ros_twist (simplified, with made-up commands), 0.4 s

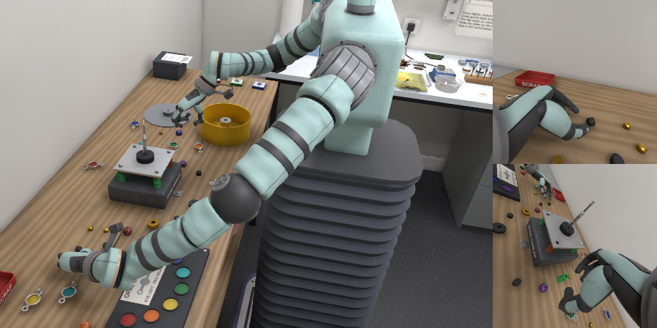R 420 -56 133, 0 0 -100, 83 55 0, 19, tips 14 17 91, 14 61 92, 6 36 63. L 554 397 27, 34 -75 -58, -91 -41 0, 15, tips 13 -20 105, 12 -59 106, 6 -36 62. Base. Camera 99 1081 822, 10 -82 -57, -98 -17 7

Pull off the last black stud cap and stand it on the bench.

right_twist: {linear: {x: 0.000, y: 0.000, z: 0.000}, angular: {x: 0.00, y: 0.00, z: 0.00}}
right_gripper: {position: 0.020}
right_thumb: {thumb_x: 0.000, thumb_y: 0.000, thumb_z: 0.000}
right_index: {index_x: 0.000, index_y: 0.000, index_z: 0.000}
right_middle: {middle_x: 0.000, middle_y: 0.000, middle_z: 0.000}
left_twist: {linear: {x: 0.018, y: -0.037, z: -0.026}, angular: {x: 0.00, y: 0.00, z: 0.00}}
left_gripper: {position: 0.014}
left_thumb: {thumb_x: 0.000, thumb_y: 0.000, thumb_z: 0.000}
left_index: {index_x: 0.000, index_y: 0.000, index_z: 0.000}
left_middle: {middle_x: 0.000, middle_y: 0.000, middle_z: 0.000}
cmd_vel: {linear: {x: 0.000, y: 0.000}, angular: {z: 0.000}}
